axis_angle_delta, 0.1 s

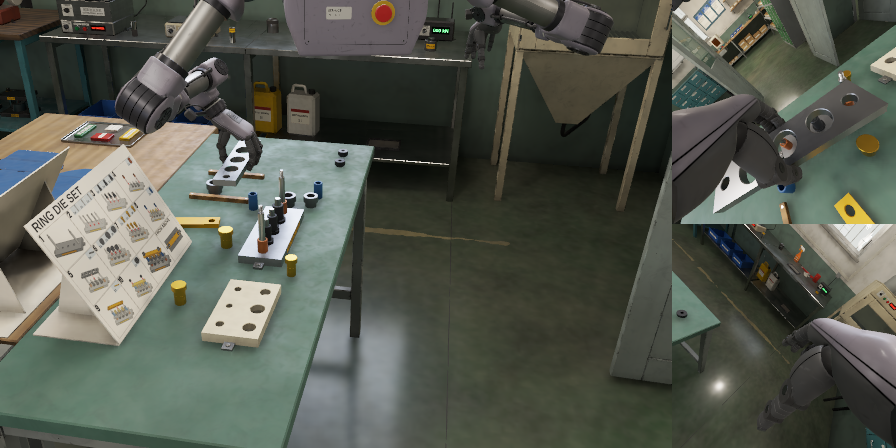R 449 -425 377, 0 0 -100, 100 0 0, 96, tips 15 -12 123, 26 105 124, 5 106 125, -16 106 122, -40 102 103. L 172 263 185, 0 0 -100, 26 97 0, 48, tips 15 -14 125, 23 -78 126, 5 -77 125, -14 -80 121, -35 -79 109. Base. Camera -1404 174 869, 87 -9 -48, -10 -100 2

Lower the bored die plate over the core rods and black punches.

right position: 0.0 0.0 0.0
left position: 0.1 0.0 0.4; rotation: 0.99 0.03 -0.13 0.1; gripper: 3.4; thumb: 0.2 -3.4 -0.8; index: -0.1 1.9 -0.3; middle: 0.0 0.8 -0.2; ring: 0.0 0.4 -0.1; little: 0.0 0.2 0.0
base: -0.6 -0.7 0.0
